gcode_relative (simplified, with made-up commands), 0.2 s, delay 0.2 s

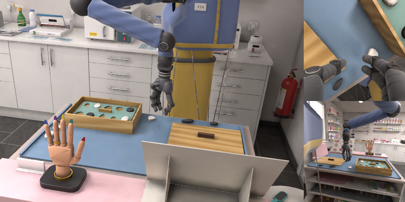R 541 -294 937, 0 -1 -100, -83 -55 0, 38, tips 0 -31 176, 15 29 178, -15 30 178. Base. Camera 1942 -504 1629, -90 10 -42, 9 99 5

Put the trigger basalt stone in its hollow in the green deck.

G91 G1 X-4.6 Y32.1 Z-7.4 A0.1 B-0.1 C-8.2 S38.3
